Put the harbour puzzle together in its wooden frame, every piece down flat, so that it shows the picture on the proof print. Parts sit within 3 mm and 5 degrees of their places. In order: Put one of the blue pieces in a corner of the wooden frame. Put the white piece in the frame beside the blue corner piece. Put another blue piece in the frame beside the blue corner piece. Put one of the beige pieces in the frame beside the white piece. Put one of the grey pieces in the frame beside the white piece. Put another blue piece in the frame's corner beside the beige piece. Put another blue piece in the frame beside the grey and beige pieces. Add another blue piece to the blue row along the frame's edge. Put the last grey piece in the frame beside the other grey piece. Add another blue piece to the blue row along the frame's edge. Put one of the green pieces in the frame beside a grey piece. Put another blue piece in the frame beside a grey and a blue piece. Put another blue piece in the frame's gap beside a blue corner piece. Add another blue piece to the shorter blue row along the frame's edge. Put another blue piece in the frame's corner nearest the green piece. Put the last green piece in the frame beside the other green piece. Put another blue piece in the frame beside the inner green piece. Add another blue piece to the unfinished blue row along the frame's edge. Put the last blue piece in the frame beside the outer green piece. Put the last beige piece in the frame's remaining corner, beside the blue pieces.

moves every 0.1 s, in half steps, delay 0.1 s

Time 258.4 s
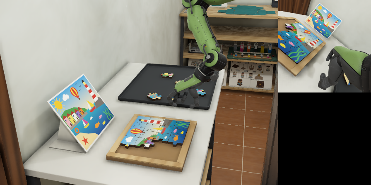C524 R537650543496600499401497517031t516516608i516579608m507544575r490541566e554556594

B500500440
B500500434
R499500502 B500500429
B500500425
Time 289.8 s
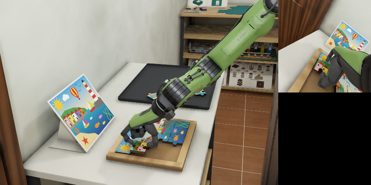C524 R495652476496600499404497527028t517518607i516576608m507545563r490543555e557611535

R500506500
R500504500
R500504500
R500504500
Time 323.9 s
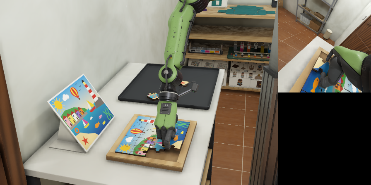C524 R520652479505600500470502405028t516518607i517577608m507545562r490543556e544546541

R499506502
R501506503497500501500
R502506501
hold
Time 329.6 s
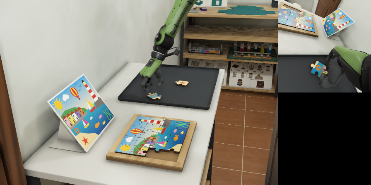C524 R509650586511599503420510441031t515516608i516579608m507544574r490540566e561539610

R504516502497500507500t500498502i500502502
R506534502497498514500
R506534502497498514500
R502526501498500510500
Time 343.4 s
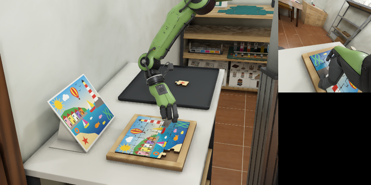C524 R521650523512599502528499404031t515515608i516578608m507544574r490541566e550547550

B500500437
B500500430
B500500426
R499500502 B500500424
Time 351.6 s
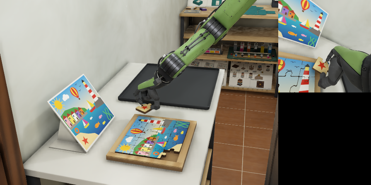C524 R502647537497600503426496567028t517518607i516576608m507545563r490543556e569582574

hold
hold
B500500508
B500500522
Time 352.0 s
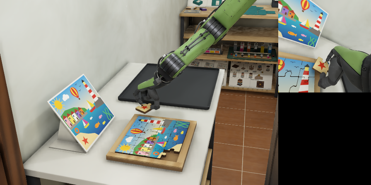C524 R502647537497600503426496567028t517518607i516576608m507545563r490543556e569582574

R502500496500500500500 B500500539
B500500552
R500498496 B500500562
B500500567
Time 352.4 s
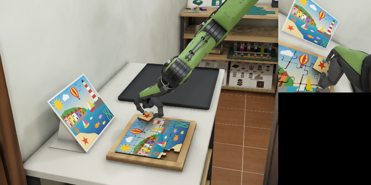C524 R505647512497600502416496555028t517518607i516576608m507545563r490543556e566582559

B500500569
B500500567
B500500561
B500500551
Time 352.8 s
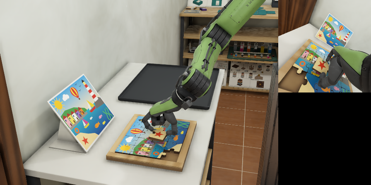C524 R514646480497600502407496537028t517518607i516576608m507545563r490543556e565582539

B500500539
B500500525
hold
R498500504
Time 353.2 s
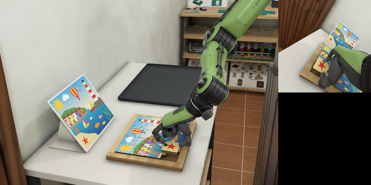C524 R520646468496600502404496529028t517518607i516576608m507545563r490543556e566582531

hold
hold
hold
R500502500
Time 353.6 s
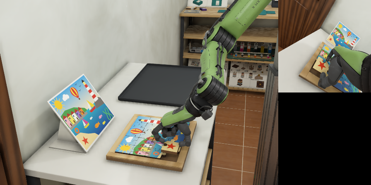C524 R520646469496600502404496529028t517518607i516576608m507545563r490543556e566582531

R499514502496500500500
R500526506491500501500
R500524506494500500500
R499518502496500498500
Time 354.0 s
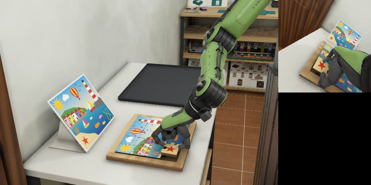C524 R519651470496600497404497529028t517518607i516576608m507545563r490543556e566583533

R501512498
R501508498
R500506500
R501504503500500500500
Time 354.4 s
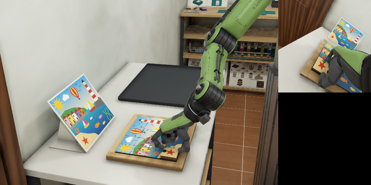C524 R519653470497600497404498529028t517518607i516576608m507545563r490543556e567583532

R502504501
R500504500
R501504498500500500500
R500504500
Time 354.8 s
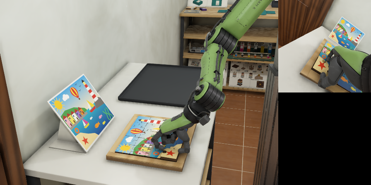C524 R519654470498600496404499529028t517518607i516576608m507545563r490543556e567583532

R500504500
R500502500500500500500
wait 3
Rt499506498i501493498
Rt500502499i500498499
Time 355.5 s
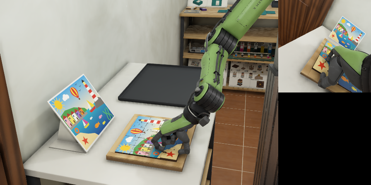C524 R519654470498600496404499529028t517518607i516576608m507545563r490543556e567583532

Rt500499500i500501500
Rt500498500i500502500
Rt500497501i500502501
Rm500499504r500499503
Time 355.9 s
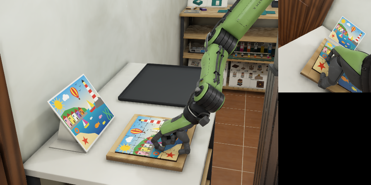C524 R519654470498600496404499529030t516517607i516578608m507545563r490543556e567583532

Ri500501500m500499506r500499505
Rm500500506r500499505
Rm500500506r500499505
Rm500500505r500499505
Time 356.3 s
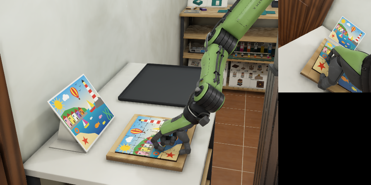C524 R519654470498600496404499529032t516515608i516579608m507544569r490541561e567583532

Rm500499504
R500498500t499500499
R500488500
R502474501501500503500
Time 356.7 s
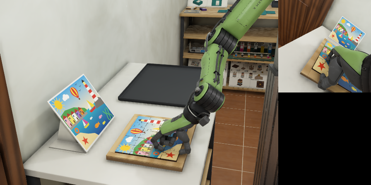C524 R519653470498600496404499529031t516515607i516579608m507543574r490540566e567583532

R502452501501500507500
R502440501503500508500
R503458499502500505500
hold
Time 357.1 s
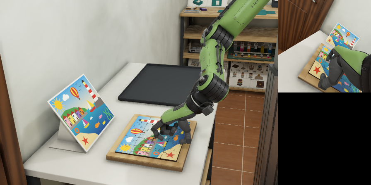C524 R520643470493600498405494529031t516515607i516579608m507543574r490540566e564581535

hold
hold
R500500500
hold
R510486497t500495508i499508512
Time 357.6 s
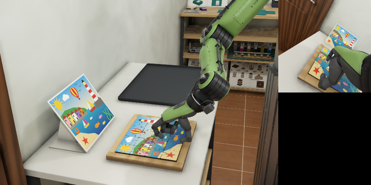C524 R520643470493600498405494529031t516515607i516579608m507543574r490540566e564581535

R527464492502500501500t500489515i499516517
R542442487t498479516i500521514
R552430484499498502500t499479508i500516504
R550432488t501485501i501509499
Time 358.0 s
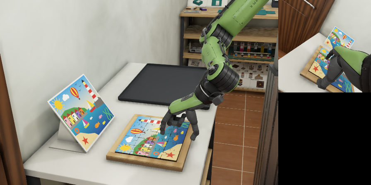C524 R528632467492600498404493528063t514495625i515602625m507543574r490540566e563580535

R540446492t501493498i500503499
R526466493500498500500
hold
hold
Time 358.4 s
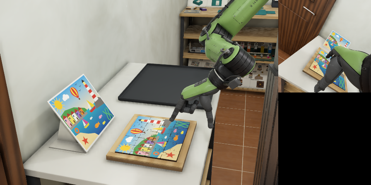C524 R534623466491600497404492527070t515489623i515604624m507543574r490540566e563580535

hold
hold
hold
hold
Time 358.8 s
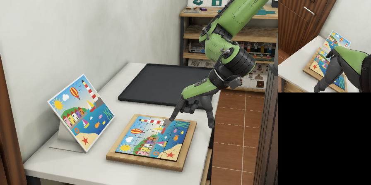C524 R534624466491600498404492527071t515488623i515605624m507543574r490540566e563580535

R501500498
hold
hold
hold
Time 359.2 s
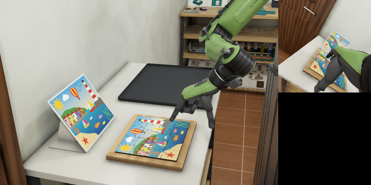C524 R534624466492600498404493527071t515488623i515605624m507543574r490540566e563580534

hold
hold
hold
hold
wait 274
done
